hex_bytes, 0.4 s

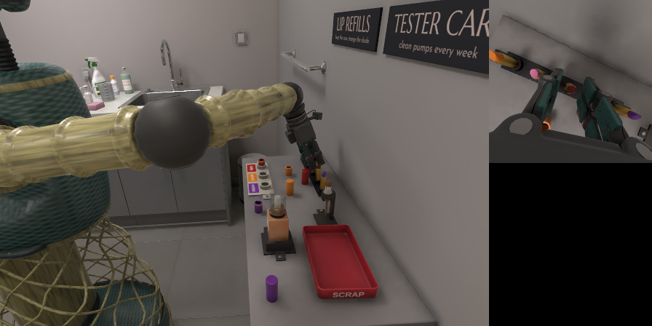R 205 412 850, 38 92 6, 17 -1 -99, 36. Camera 473, -2 44 90, 100 5 0

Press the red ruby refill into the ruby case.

7FE7FA833800800800AEC
